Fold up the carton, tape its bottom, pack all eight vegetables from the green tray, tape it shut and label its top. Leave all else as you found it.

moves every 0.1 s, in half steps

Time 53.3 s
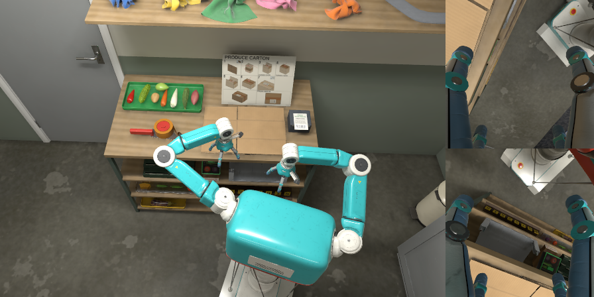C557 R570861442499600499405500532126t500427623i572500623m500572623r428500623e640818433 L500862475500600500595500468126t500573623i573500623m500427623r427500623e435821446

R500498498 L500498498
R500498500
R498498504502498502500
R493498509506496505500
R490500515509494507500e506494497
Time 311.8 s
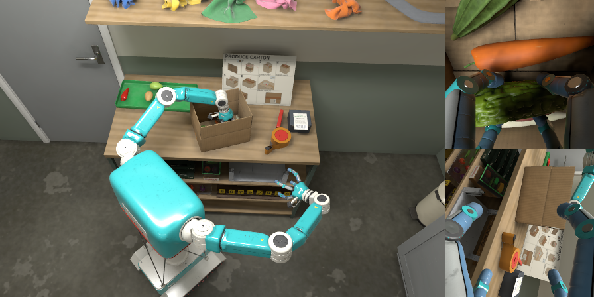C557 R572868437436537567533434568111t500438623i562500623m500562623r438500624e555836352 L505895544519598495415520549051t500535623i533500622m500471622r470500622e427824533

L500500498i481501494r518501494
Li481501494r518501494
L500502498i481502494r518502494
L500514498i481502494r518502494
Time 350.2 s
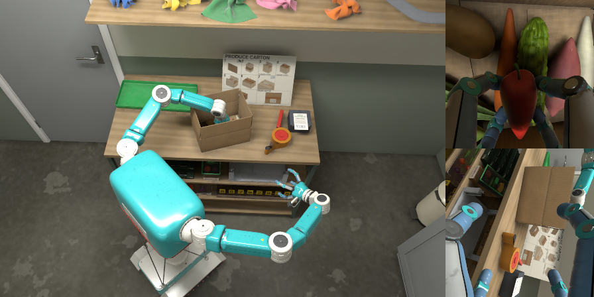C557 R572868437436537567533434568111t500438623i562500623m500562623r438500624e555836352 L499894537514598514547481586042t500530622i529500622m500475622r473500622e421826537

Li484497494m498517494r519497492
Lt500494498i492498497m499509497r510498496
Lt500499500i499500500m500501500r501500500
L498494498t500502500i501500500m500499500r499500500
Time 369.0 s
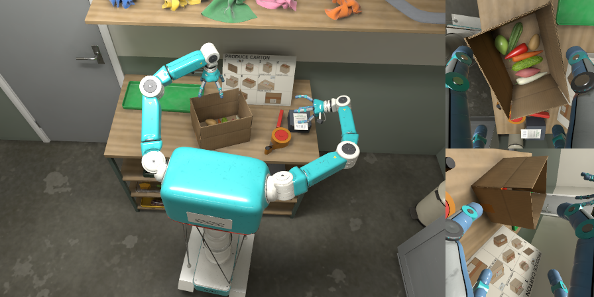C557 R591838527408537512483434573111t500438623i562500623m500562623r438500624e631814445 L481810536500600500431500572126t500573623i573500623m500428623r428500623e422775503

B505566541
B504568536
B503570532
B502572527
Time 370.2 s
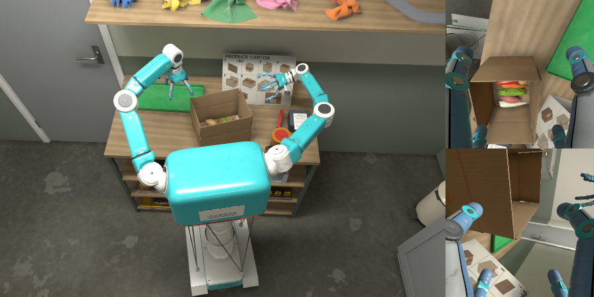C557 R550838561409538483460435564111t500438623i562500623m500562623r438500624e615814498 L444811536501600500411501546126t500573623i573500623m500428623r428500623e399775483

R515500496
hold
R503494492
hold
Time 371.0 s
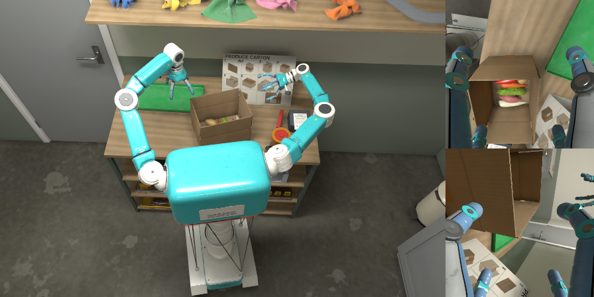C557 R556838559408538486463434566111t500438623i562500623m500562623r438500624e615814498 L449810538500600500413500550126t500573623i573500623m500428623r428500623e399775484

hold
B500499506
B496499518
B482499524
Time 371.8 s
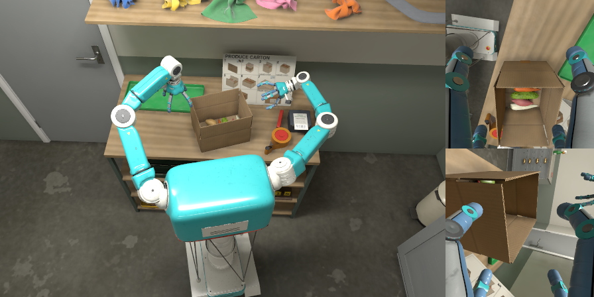C557 R549837544409538480459434563111t500438623i562500623m500562623r438500624e615814486 L443809515500600501410499544126t500573623i573500623m500427623r428500623e399774465

R498506514 L498506516
hold
R507496495
hold
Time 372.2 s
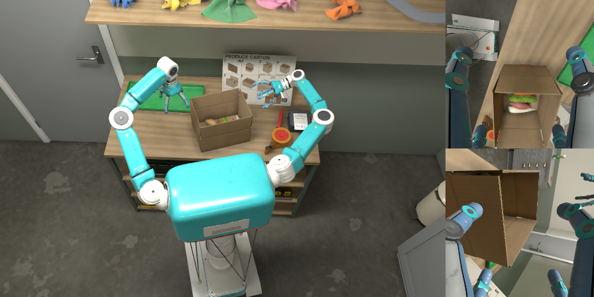C557 R546838546410537478457434562111t500438623i562500623m500562623r438500624e612814489 L441810515500600500409500542126t500573623i573500623m500427623r428500623e397775460

L500496496
hold
hold
hold
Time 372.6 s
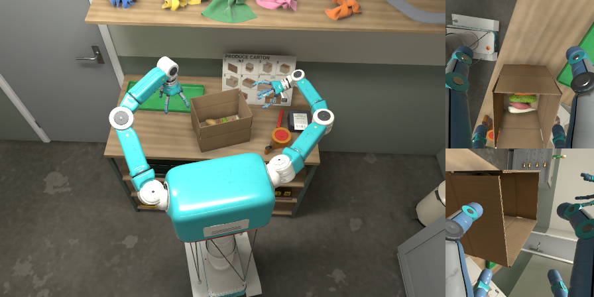C557 R546838547410537478457434562111t500438623i562500623m500562623r438500624e612814489 L441810515500600500409500542126t500573623i573500623m500427623r428500623e397775460

R484494500519478490500t500498500i502500500m500501500r498500500 L500522500
R469494509537456478500t500490500i510500500m500510500r490500500 L501548508500502500500
R458496513543448473500t500489500i511500500r489500500 L498562514500504500500
R459494509543448475500m500508500 L499558512500504500500
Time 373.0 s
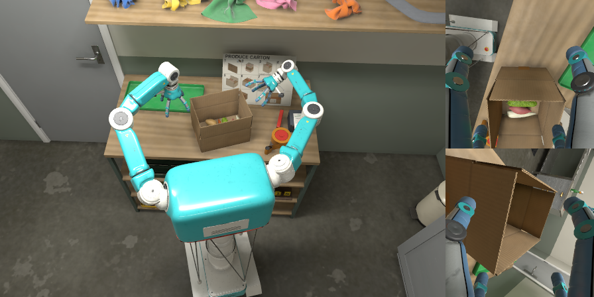C557 R540838549426557464433431527126t500428623i571500623m500571623r428500623e600811497 L441821518500600500410500543126t500573623i573500623m500427623r428500623e396779462

R463492504543448475500 L503556506500504500500
R463492506545448473500 L503556506
R459494507545448473500r501500500 L501558510502504500500
R459496507543448475500 L499558510
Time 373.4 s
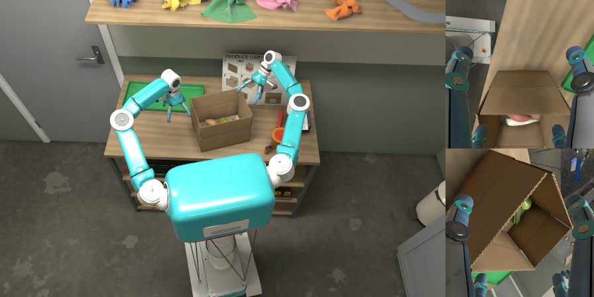C557 R532838551454581463420444477126t500427623i573500623m500573623r427500624e584804503 L441834520500600500411500546126t500573623i573500623m500427623r428500623e394785464

R463496506543448475500 L501558508500504500500
R465496504543448475500 L503556508
R465504504543448475500 L501558510500502500500
R467512504545448475500 L499554510500502500500
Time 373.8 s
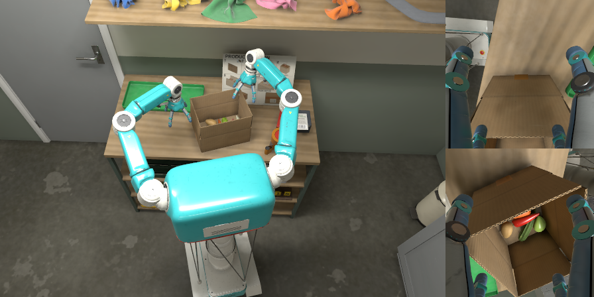C557 R525839553483596479431473433126t500427623i573500623m500573623r428500623e574797504 L441847522500600500412500548126t500573623i573500623m500427623r428500623e394791467

R470516503545448475500 L502532504
R476516501541452476500 L502508500
R484510498526470485500
hold
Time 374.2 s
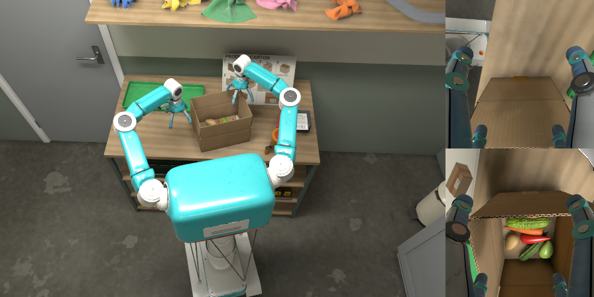C557 R521843554500600500452501412126t500427623i573500623m500573623r428500623e573794504 L441850523500600500412500548126t500573623i573500623m500427623r428500623e394794468

hold
hold
R502544500500500500500 L500524498
R502584500500498500500 L504548498
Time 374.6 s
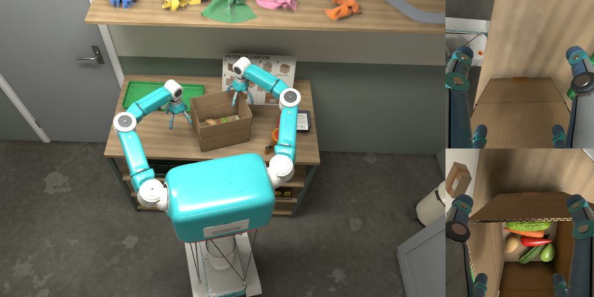C557 R521849554500600500452500412126t500427623i573500623m500573623r428500623e573796504 L441854523500600500412500548126t500573623i573500623m500427623r428500623e394795468

R488564497 L520542504
R473514491 L539516510
R461490486 L547506511
R458492483 L551510510
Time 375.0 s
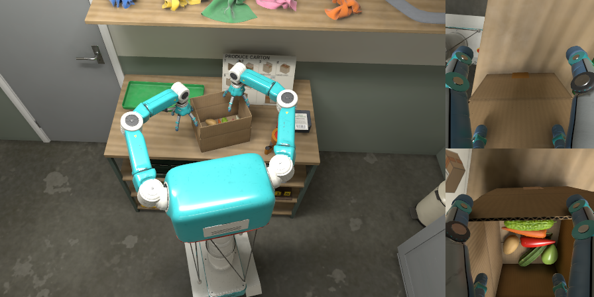C557 R516854552500600500452500412126t500427623i573500623m500573623r428500623e571800505 L449858525500600500412500548126t500573623i573500623m500427623r428500624e400798471

R452502482 L549518512
R444510482 L545526513500500500500r499500499
R442518481 L537534508r498500499
R442528481i496500502 L530538505r496500499
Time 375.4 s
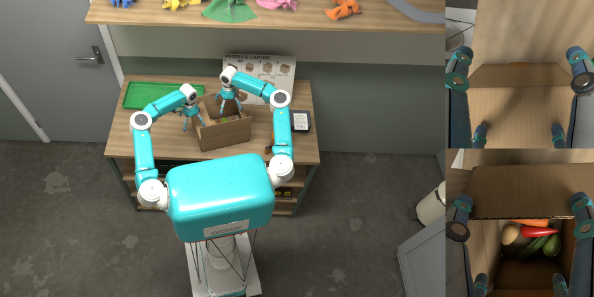C557 R504857549500600500453501412126t500426623i577500621m500573623r428500623e563801506 L458864528500600501412500547126t500573623i573500623m500427623r429500624e408802474

R448536482t500501500i495500503 L522540502r496500499
R455542485i493500503 L516540502r497500499
R465546488t500502500 L510534501
R473548491i491500504 L506530501
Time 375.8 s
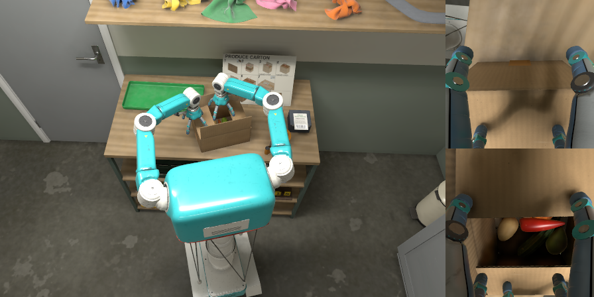C557 R496866547501600500453501412126t500427623i576500622m500573623r428500623e556805507 L461871529500600501412500548126t500573623i573500623m500427623r427500623e412806476

R481544494 L502522498
R487540494t500502501i491500504 L500512498r498500499
R492532497i491500503 L500506498
R496524500t500500501i491500503
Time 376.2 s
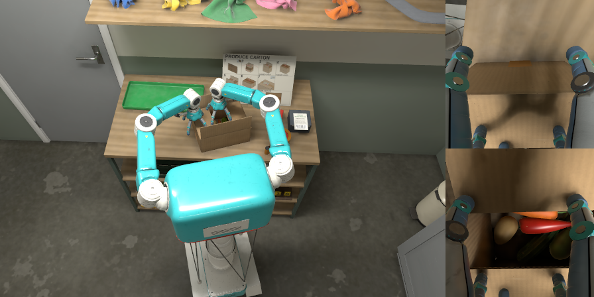C557 R493874546501600500452500412126t500428623i572500624m500573623r428500623e553810507 L461873529501600501412500548126t500573623i573500623m500427623r426500623e412808476

R500512500t500499500 Lm500501501
Lr500500499
Lr501500501
Ri495500501 Lr502500501
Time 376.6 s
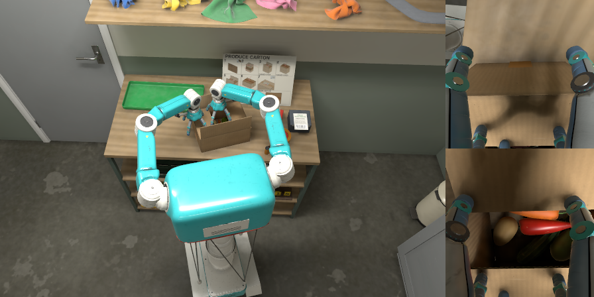C557 R493875546500600500452500412126t500427623i571500624m500573623r428500623e552811507 L461874529500600500412500548126t500573623i573500623m500427623r425500622e413808476

Ri496500501 L496494498
L481466492
Ri497500501 L467432488
L471404491
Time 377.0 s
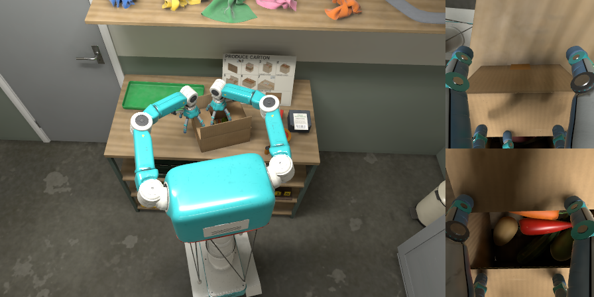C557 R493875546500600500452500412126t500427623i571500624m500573623r428500623e553811507 L457867527500600500412500548126t500573623i573500623m500428624r427500623e408804475

L483392492
Ri498500501 L495384493
Rr499500500 L503384492
Ri499500501 L516398482
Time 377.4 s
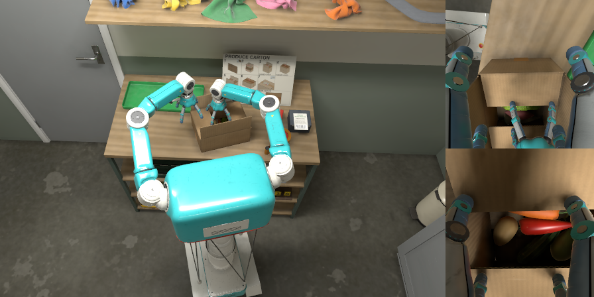C557 R493875546500600500452500412126t500427623i571500624m500573623r427500623e553811507 L456840526500600500412500548126t500573623i573500623m500428624r427500623e408791472

L532418465
Rm500499501 L553450442
Ri499500500 L569476423
L578492414
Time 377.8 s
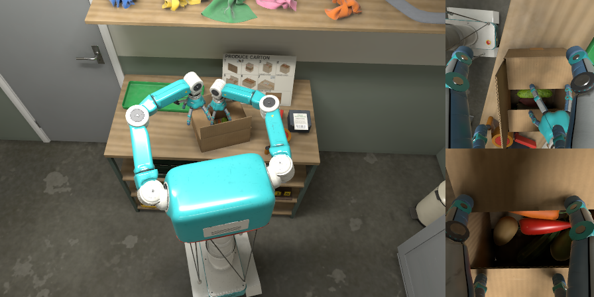C557 R493875546500600500452500412126t500427623i571500624m500573623r427500623e553811507 L468832512499600500412499548126t500573623i573500623m500428624r427500623e410784469

Ri500500499r501500500 L580496412
Rm500499500 L580502412
L576510416
Ri500500501 L562538431
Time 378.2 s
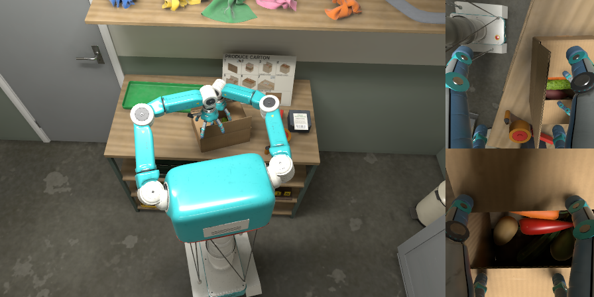C557 R493875546500600500452500412126t500427623i572500623m500573623r427500623e553811507 L484834494499600501412499548126t500573623i573500623m500428624r427500623e416780469

Ri501500501m500499500 L546566451
L525592475
L509600493
L496564514
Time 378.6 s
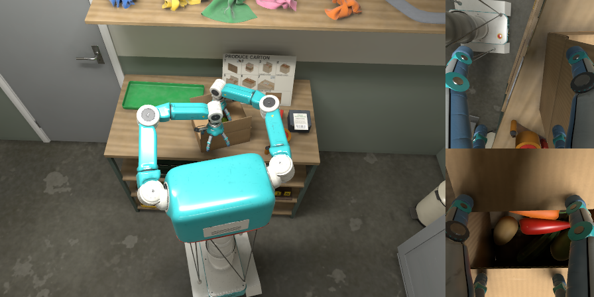C557 R493875546500600500452500412126t500427623i572500624m500573623r428500623e553811507 L489853490499600500412500548126t500573623i573500623m500428624r427500623e419787472

Ri501500499 L488516533
L485496545
L485498547
L484506549
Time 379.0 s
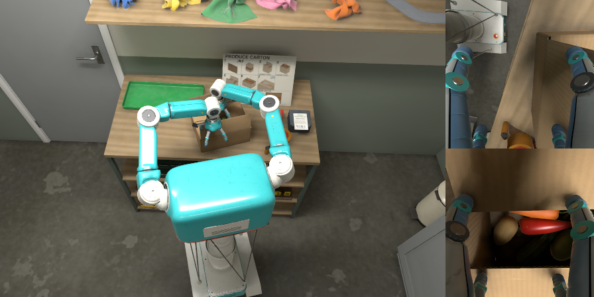C557 R493875546500600500452500412126t500427623i572500623m500573623r428500623e553811507 L486854499500600500412500548126t500572623i573500623m500428624r429500624e419790473

L482512548
L483518544r497500499
R502502500 L486518539r496500499
L491512523
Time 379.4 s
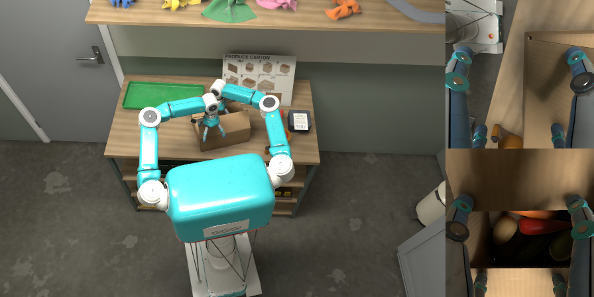C557 R493875546500600500452500412126t500427623i573500623m500572623r428500623e553811507 L484857507500600500413500549126t500572623i573500623m500428624r430500625e420793474

Lr495500498
Lt500502499r494500497
hold
R504494500i501500500 Lr493500497
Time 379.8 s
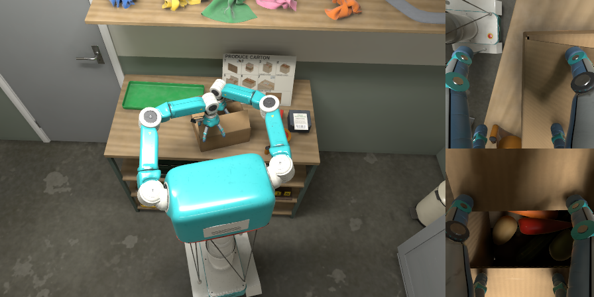C557 R493875546500600500452500412126t500427623i573500623m500572623r428500623e553811507 L484857507500600500413500549126t500572623i573500623m500428624r430500624e420794474

R510460501 Lr492500497
R518420504
R523400507 Lr492500496
R525398509i499500500m500501500 L500502502t500500501
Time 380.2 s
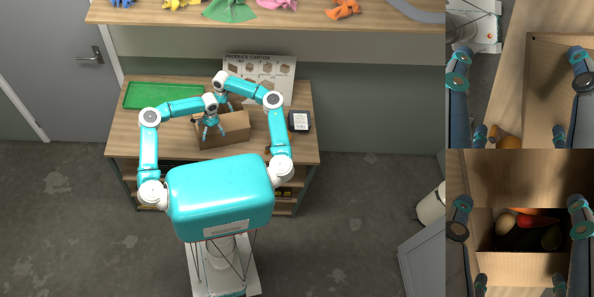C557 R497859547500600500452500412126t500427623i574500623m500572623r428500623e556804507 L483857508500600500412500548126t500574623i573500623m500428624r427500623e419794474

R526408517 L497516510
R529424529 L494530517
R531454546 L494540517t500499500
R532482556 L496544514
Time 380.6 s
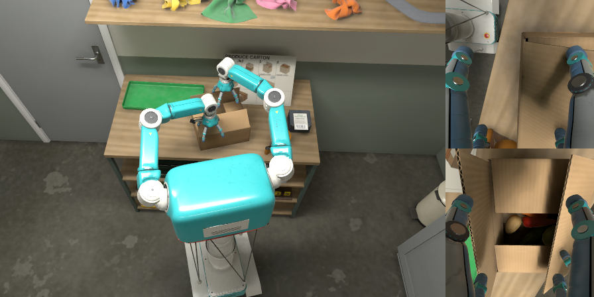C557 R503846555500600500452500412126t500427623i573500623m500573623r428500623e556797505 L482863511500600501412500548126t500573624i573500623m500428624r422500620e420797475

R527506549 L500542504r499500501
R520524536 L502538496r502500502
R512542519 L501532490r505500503
R504550504 L501526488r507500503
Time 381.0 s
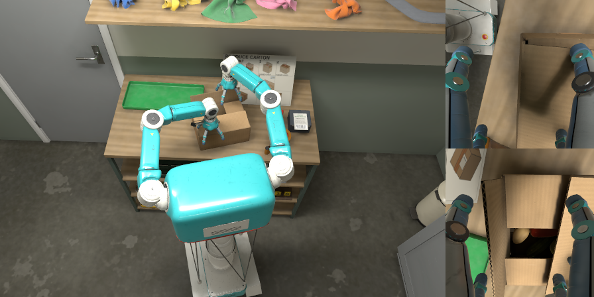C557 R507853562500600500452500412126t500427623i573500623m500573623r428500623e552801506 L482870511499600501412499548126t500577622i573500623m500428624r421500621e421801476

R503532488 Lt500495502r508500503
R509508475 Lt500494502r509500503
R512494461 Lt500493503r510500504
R516496451 Lt500493503
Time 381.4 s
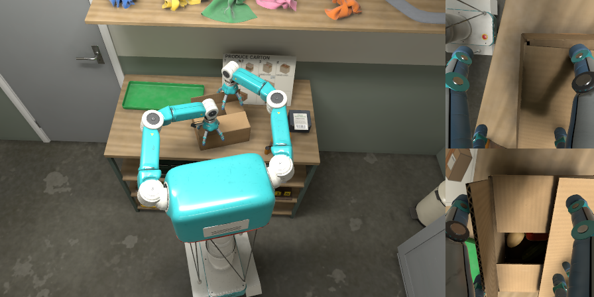C557 R509855556500600501452501412126t500427623i573500623m500573623r426500622e559802506 L482871511499600502412499548126t500575622i573500623m500428624r424500622e420801476

R516504447 Lt500493503r510500504
R514510447 Lt500493503
R512518449r505500502 Lt500494502r509500503
R511526453r507500503 Lt500495501
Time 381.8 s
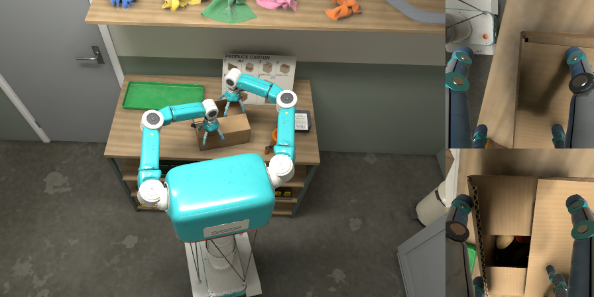C557 R512858546500600501451501413126t500427623i573500623m500573623r422500621e570801506 L483871510500600501412499548126t500571624i573500623m500428624r429500624e420801476

R508536461 Lt500496501
R508542469r509500504 Lr505500502
R504548480r510500504 Lt500498501
R503550492t500502500r511500504 Lr504500502
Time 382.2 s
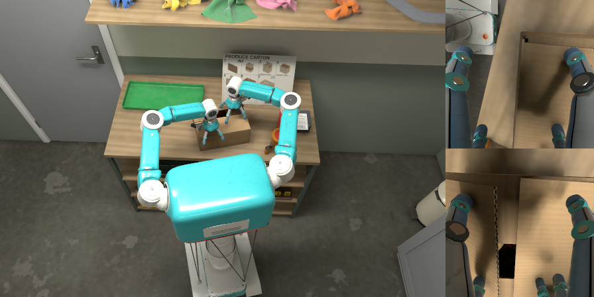C557 R513866541499600502452501412126t500426623i573500623m500573623r424500622e575804505 L483871510500600501412499548126t500571624i573500623m500428624r429500624e420801476

R500546500r511500504
R499538506t500502501r510500504 Lt500499500r503500501
R499528508
R501518506 Lt500500499
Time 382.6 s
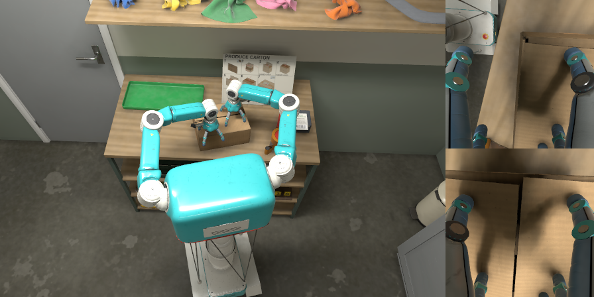C557 R512872542499600501453501412126t500428623i574500623m500573623r430500624e574807506 L483871510500600501412499548126t500571624i573500623m500428624r429500624e420801476

Lt500501500r503500501
Rm500499500 Lr502500501
Ri498500501r504500502 L500502498
hold
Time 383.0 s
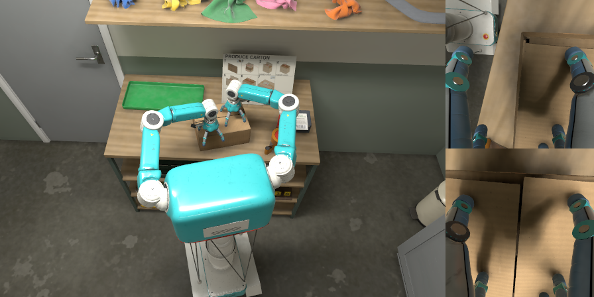C557 R512872542499600501453500412126t500428623i574500622m500573623r430500624e574807506 L483871510500600501412500548126t500572624i573500623m500428624r428500624e420802476

R504506502t500504500i494500501m500495500r505500500 L500496496t500501500
R504488502t500512500i487500501m500487500r510500499 L504466486
R502468502i487500501e496478498 L509430477
R502456500t500510500i486500501m500488500r511500500 L509410477502502498500r499500500
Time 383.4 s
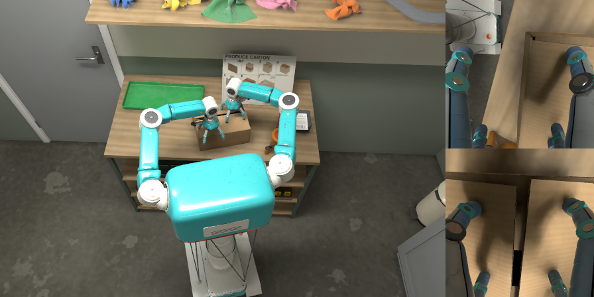C557 R512867542500600501452500412110t500438624i566500623m500562623r435500623e574805506 L484862507500600501412500548126t500573624i573500623m500428624r430500624e420797475

R502452498t500507500i486500501m500488500r513500500 L504406484504506496500r498500499
R500448498t500506499i487500500m500488500r513500500 L496404500513514491500
R500448498i487500500m500488500r513500500 L488400513526526485500
R500448496t500505499i488500500m500495500r512500500 L482396520536538480500
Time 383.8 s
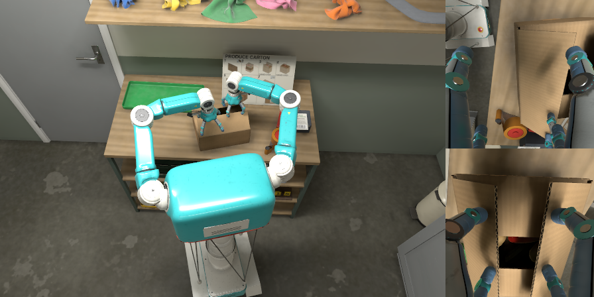C557 R513857542500600500452500412090t500445623i552500623m500548623r448500623e574800505 L482841509509599514420499560126t500573624i573500623m500428624r428500624e413787471

R503448494502500500500t500506500i494500500m500496500r506500500 L479394524541544476500
R513454487506500503500t500507500i495500500r505500500 L479394528543546475500r499500500
R527460479512502503500t500503501i490500500m500489500r510500500 L477396530545546475500
R538468468518504504500t500518498i467500492m500468492r533500492 L479396530545546475500
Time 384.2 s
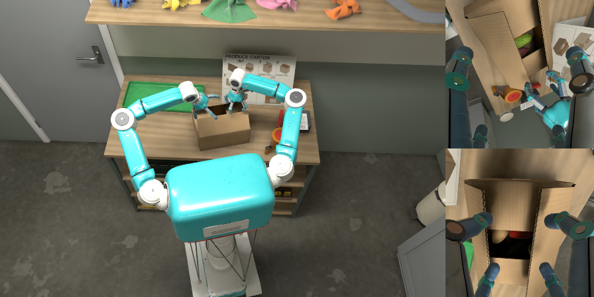C557 R516848539499600507451505413077t500452623i543500623m500542623r457500623e579795503 L478818516536586536444489582126t500573624i573500623m500428624r427500623e397783465

R547472461521504506500t500502500i501500500m500501500r500500501 L479394530545546473500
R551474459523504507500t500501500i508500501r492500501 L479396530545546473500
R551474459523506507500t500494501i517500503 L476398532545546475500
R549476459523506507500 L476398532545548475500
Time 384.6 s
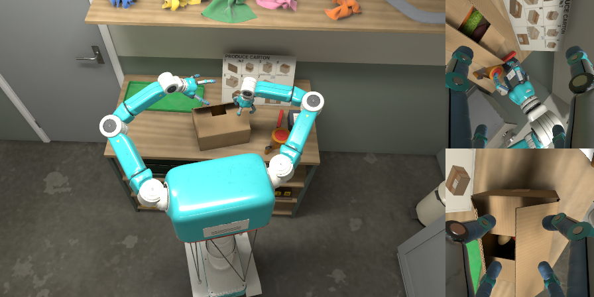C557 R527843531494597525447518417075t500455623i544500623m500544623r457500623e595790495 L475795523566562543471468590126t500573624i573500623m500428624r427500623e385788461

R546478463521504506500m500503500 L478398532545548473500
R529484475514502504500 L480400532545546473500
R511494491 L480400534545546475500
L480400534545546475500
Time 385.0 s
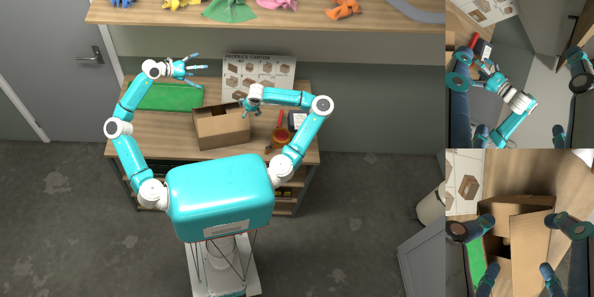C557 R532840527493594533446524420077t500455623i545500623m500545623r455500623e604789489 L471776529586538534491446584126t500573624i573500623m500428624r427500623e387796465

L482408532541544474500
L490440517528528483500
hold
hold
